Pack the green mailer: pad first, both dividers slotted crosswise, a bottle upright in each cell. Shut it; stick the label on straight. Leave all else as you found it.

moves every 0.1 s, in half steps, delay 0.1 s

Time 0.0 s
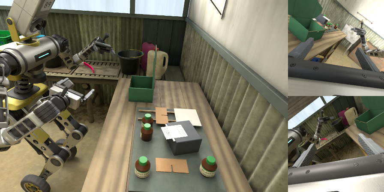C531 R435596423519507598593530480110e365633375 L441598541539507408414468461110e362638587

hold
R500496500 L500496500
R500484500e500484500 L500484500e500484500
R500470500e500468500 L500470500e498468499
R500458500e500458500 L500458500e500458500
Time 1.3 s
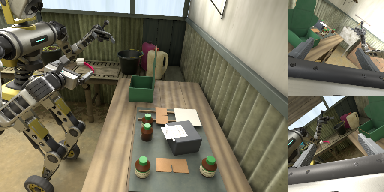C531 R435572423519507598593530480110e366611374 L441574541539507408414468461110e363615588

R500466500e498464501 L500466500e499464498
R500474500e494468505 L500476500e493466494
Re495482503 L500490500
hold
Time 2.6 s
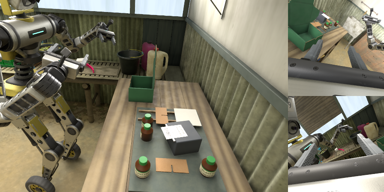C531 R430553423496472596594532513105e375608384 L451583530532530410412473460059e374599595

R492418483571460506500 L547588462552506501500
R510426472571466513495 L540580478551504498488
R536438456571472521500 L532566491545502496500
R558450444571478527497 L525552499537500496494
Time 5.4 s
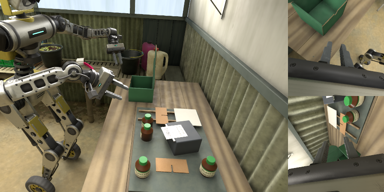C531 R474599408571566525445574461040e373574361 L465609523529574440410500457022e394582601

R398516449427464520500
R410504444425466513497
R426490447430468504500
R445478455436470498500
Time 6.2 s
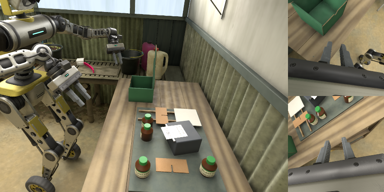C531 R447595391563576485471505405030e358563354 L465609523529574440410500457022e394582601

R492494491488494497500
hold
hold
hold
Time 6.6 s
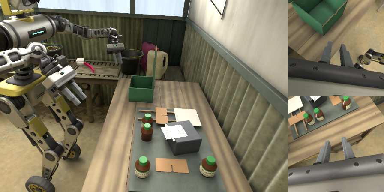C531 R446594390565574482473500404030e356563354 L465609523529574440410500456022e394582601

B500500498
B501500491
B503500481
B504500471
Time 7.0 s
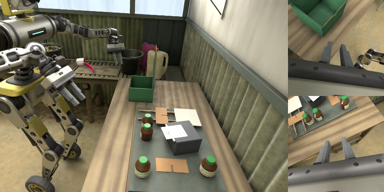C531 R443594386564574480469500405030e353563353 L467609518527574439408501460022e397582599

R501500498 L501500498 B506500461
B507500452
R499500498 L501500498 B508499443
L501500498 B509499437
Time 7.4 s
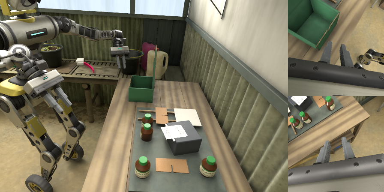C531 R429594370560574470455500411030e336562353 L474609497517574435403500475022e416582590

B510499431
B510500427
L500500500500502500500 B510500424
B511499423
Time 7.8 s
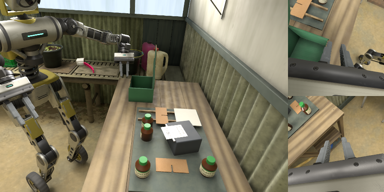C531 R409594355553574459438501421030e312562357 L478609471503574433400500495022e443583569

B511499423
R498500499499500502500 L501500498 B511499424
B510499427
R500500500 B509499431
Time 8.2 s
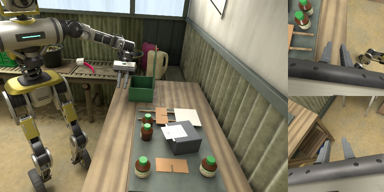C531 R378594341540575446420500440030e287562366 L475609434486574435402500522022e464583542

B509500437
R502500501 L499500502 B508500444
B507500452
B505499460
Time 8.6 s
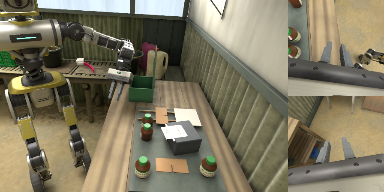C531 R359594337531575441412500453030e271563377 L469609415476575438407500536022e476583519

B504500470
L501500502 B503500480
R502500501 B502500491
R504500501 L502500501499498502500 B507500498
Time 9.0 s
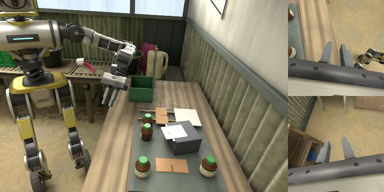C531 R351594336527574439409500459030e265563382 L465609406472574439409500542022e479582510

R502500501 L500498500 B519500501
L502502499500500500500 B533500500
B540500500
B535500500
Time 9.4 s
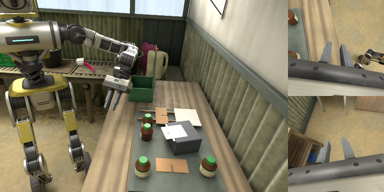C531 R357594325527575439409500459030e271563371 L471609395472574439409500542022e485582500

B520500500
B505500502
L497496503 B498500508
B499500517
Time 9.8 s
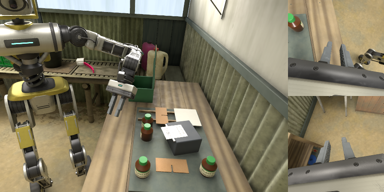C531 R360594320528574439409500458030e275563365 L474609392473574439409500541022e487582497

B502500526
R502502499 L502502501 B504500533
L501500502 B505500541
R502500501 B505500548
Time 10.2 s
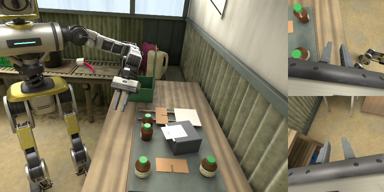C531 R378594319535574443415500447030e285563355 L482609404480574436404500530022e483582507

B506500555
B506501561
R500500500500498500500 B507501566
R502498501 B507500570
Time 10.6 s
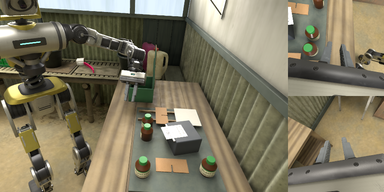C531 R402594321544575450425500434030e307563340 L491609422491574433401500513022e473582526

L499500502 B508500574
R500500500 B508501577
L502500501500498500500 B508501579
B508500580
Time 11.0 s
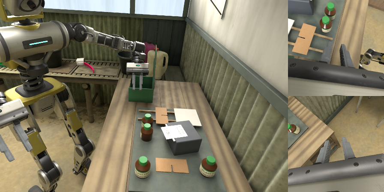C531 R440594332556575464446500416030e339563326 L498609453510574434401500486022e456582547

B508500581
B508501580
B508501578
B508501576
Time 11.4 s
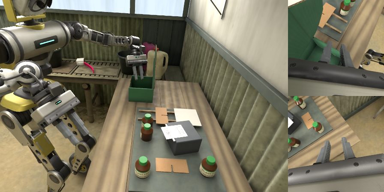C531 R467594348562575477465500406030e374563320 L498609479524574437406500465022e434582563

B507500573
B507500568
B506500563
B506501558
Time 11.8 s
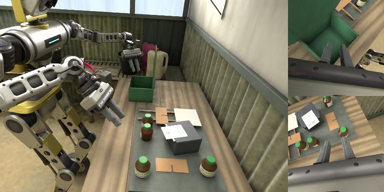C531 R492594372566575492488500401030e405563322 L491609506538574445417500444022e411582572

B505501552
B505500545
R499500498 L501500498 B504500537
B503500529
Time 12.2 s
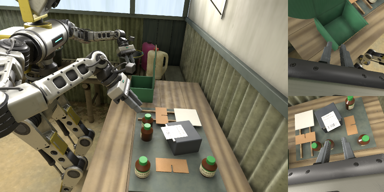C531 R503594387567575501501500400030e425563327 L485609521545574450425500433022e396582576

B502500522
L499500498500502500500 B501500514
R499500498
hold
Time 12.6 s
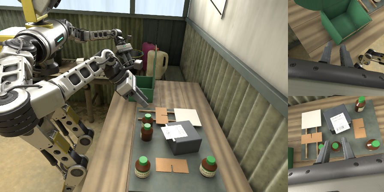C531 R506594391567575503505500400030e431563329 L483609524546574451427500431022e391582576

hold
hold
R500500500500502500500
R500500500
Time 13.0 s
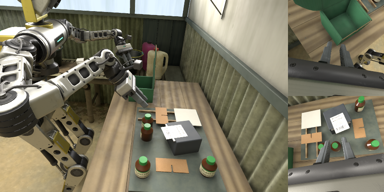C531 R505594391567575502504500400030e431563329 L483609524546574451427500432022e391582576

hold
hold
R509508511509510498500
R521520527520520497503
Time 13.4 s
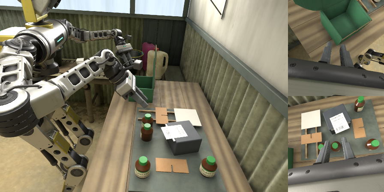C531 R507595393567574502499505400030e432563330 L483609524546574451427500432022e391582576

R534532541530530498500
R543538552540540497504
R549544560545548496500
R550546563547550495503
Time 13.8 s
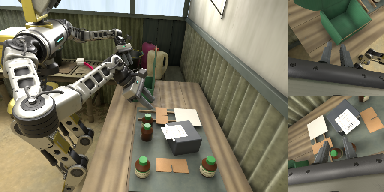C531 R515603403569572503473530409036e443572339 L483609524546574451427500431022e391582576

R552548565549550496500
R552548565549550496500
R552548565549552496500
R552546563549552496505
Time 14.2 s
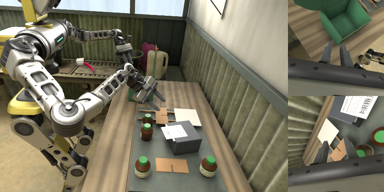C531 R528615419573569501442563448044e452585354 L483609524546574451427500431022e391582576

R550544558545548495500
R542540554541542495500
R536534546537536496500
R531528536530530496500
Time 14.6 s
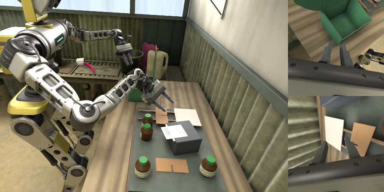C531 R538624431575566498434574489044e456595371 L483609524546574451427500431022e391582576

R524520526522522496500
R515514519515516498503
R509506511
hold
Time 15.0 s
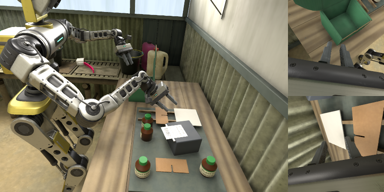C531 R541627434575566497434575502047e457598378 L483609524546574451427500431022e391582576

hold
hold
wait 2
R513516498
R526532497
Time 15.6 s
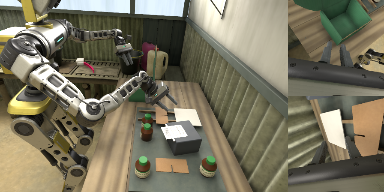C531 R543629434575566497434575502047e457598379 L483609524546574451427500431022e391582576

R530540498
R528538498
R523530499
R519520499
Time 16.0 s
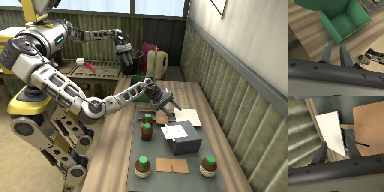C531 R548636433575566497434575502047e457599383 L483609524546574451427500431022e391582576

R518512501
R519506499
R515506498
R507506498501500498460
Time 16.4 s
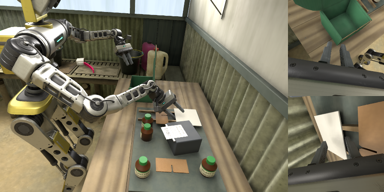C531 R551637434575566498434575502047e458598385 L483609524546574451427500432022e391582576

R502506499501500498460
R502504499500500500464
hold
hold
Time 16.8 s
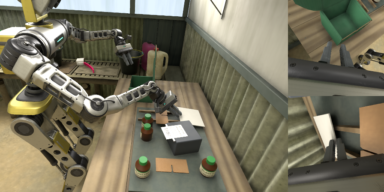C531 R552638433576565498435576502007e458598385 L483609524546574451427500432022e391582576

hold
hold
hold
R499484502 L523502513
R498466501 L545502526
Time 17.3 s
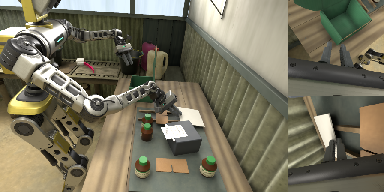C531 R551635433576565498435576502006e458598385 L486609526546574451427500432022e393583576

R498454491 L548502527
R495450482 L537502521
R484452477 L521500513
R471458479
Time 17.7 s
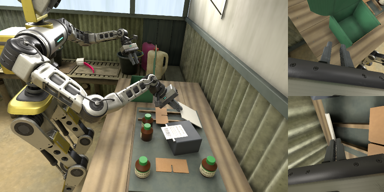C531 R550626430576565498435576502004e459595379 L493610530546574451427500432022e400587573

R445472488498498499500e486500456
R420484497496498499500
R409488505496498499500
R409486511496498501500
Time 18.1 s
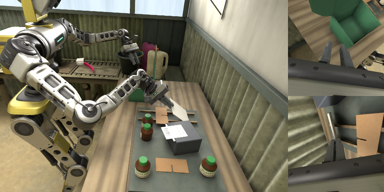C531 R534621429576565498435576499003e454597370 L493610530546574451427500432022e400587573

R410482515498498501500
R411478520498498499500
R413474527496498499500
R418468532496498499500
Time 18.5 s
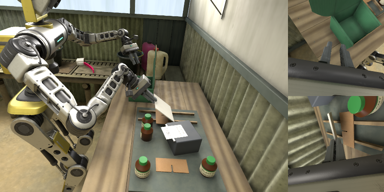C531 R514616433576565498435576496003e451599368 L493610530546574451427500432022e399587573

R420466537
R424462540498498499500
R428458548
R435454552500498500500e534482562
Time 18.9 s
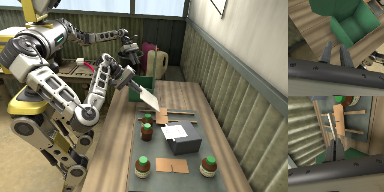C531 R497608442576565498435576494003e454601377 L493610530546574451427500431022e399586573

R453462547500496500500e563422533
R474478526500500500500e569386508
R486488511499502502500e546408507
R485488514e528438517
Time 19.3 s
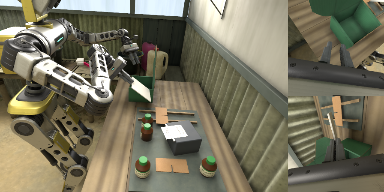C531 R489602449576564498436576493003e466583382 L493610530546574451427500431022e400587573

R484486518e522446523
R484484518e520444525 L500500500
R477478529e522428540
R467466549e520410568
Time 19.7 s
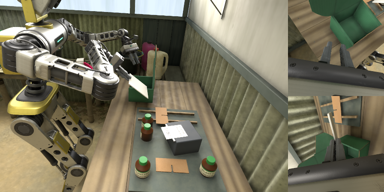C531 R485598454576565499435576493003e471569388 L493610529546574451427500431022e400587573

R462456564e513402585
R464452573e501416590
R474458580501502502500e489424586 Le501496498
R488468584e481420580
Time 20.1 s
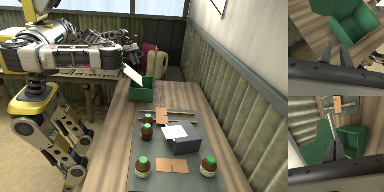C531 R478588472576565497435575494003e471550408 L493610529546574451427500432022e399586573

R504484585504502501500e473428571
R524502580506504502500e472444559
R540524568506504502500e481480544
R552542551506502502500
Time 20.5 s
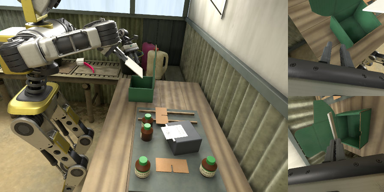C531 R484590488575566497434575499003e466539422 L493610530546574451427500431022e400587573

R551550534506502502500
R540544520
R528528512502500501500
R513512506502500501500
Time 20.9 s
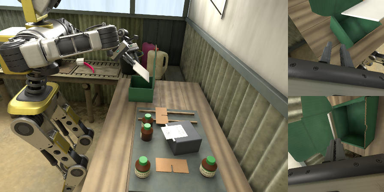C531 R491597492574567498433574502003e466545425 L493610530546574451427500431022e400587573

hold
hold
R507524496500500508500
R516548494498502514500
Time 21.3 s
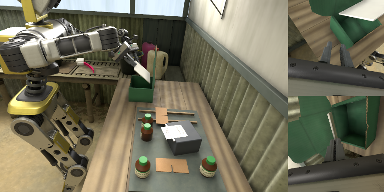C531 R492599492573569498431573502003e466546424 L493610530546574451427500431022e400587573

R522564496499502516500
R523570499500500515500
R521564500500500513500e502532501
R515552500501500511500
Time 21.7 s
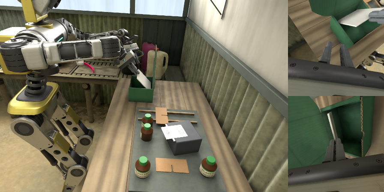C531 R498615492564577497423564502003e467554424 L493610530546574451427500431022e399586573

R508538500
R507530498499500502500
R506524500
R504520501
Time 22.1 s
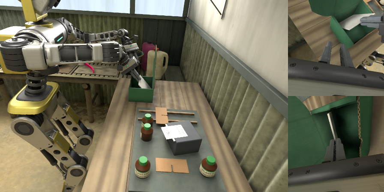C531 R499621491562578497422562502003e467558424 L493610530546574451427500431022e399586573

R502512501
hold
hold
hold
R501502498500500500510
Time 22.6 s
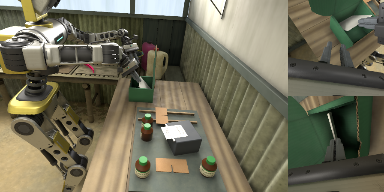C531 R499623492562578497422562502003e467559424 L493610530546574451427500431022e399586573

R502502499500500500509
R502500501
hold
R500500500501500502519
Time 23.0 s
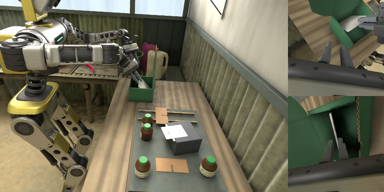C531 R499623491562578497422562502012e467559424 L493610530546574451427500431022e399586573

R504504499501498511500
R508510500503498520517
R502516501502500528500
R494518500501500532500
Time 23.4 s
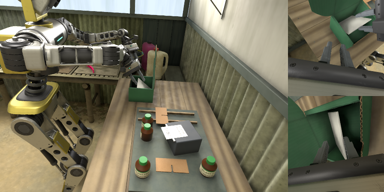C531 R500625491548588498412548503040e467561422 L493610530546574451427500431022e399586573

R489520501501500534500
R487522500501500534500
R487524500501500534500
R487524500501500532500
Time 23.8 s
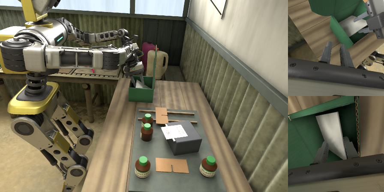C531 R498630491524597499403524503040e467565423 L493610530546574451427500431022e399586573

R487520500501500525500
R489514501501500519500
R496508501501500511500
hold
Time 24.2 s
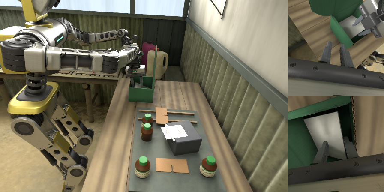C531 R496633492512599500401512503040e465568424 L493610530546574451427500431022e399586573

hold
hold
R498474499
R494446498e510466493
R492426498e512454489
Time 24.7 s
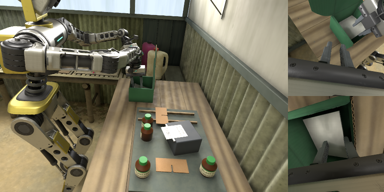C531 R495629492512599500401512503040e467565423 L493610530546574451427500432022e399587573

R492418491500506500504
R498422464501522502500
R506436431501540502509
R514454404504550501500
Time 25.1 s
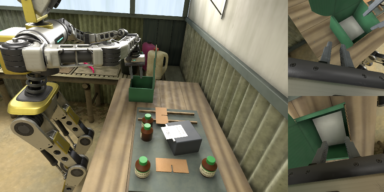C531 R495611484512599499403512519049e470556414 L493610530546574451427500432022e400587573

R518472389504552501504e516486394
R521488379504550501500e510492388
R521500377504546501503e500502385
R523508378504542501500e492506391
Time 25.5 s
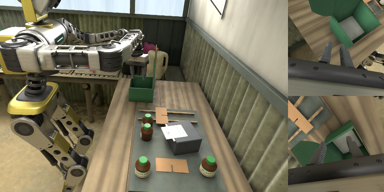C531 R499607458511599498417510554056e472555390 L493610530546574451427500432022e399587573

R523512380504540499504
R523516380502538499500
R525518380502538499503
R524522382504536499500
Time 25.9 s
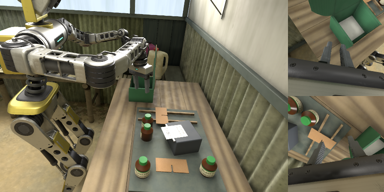C531 R503609434511599498434509575063e467557367 L493610530546574451427500432022e399587573

R524524382505536497503e459508419
R524524382505534497500e452504421
R524524382505534497503
R524526382505534497500
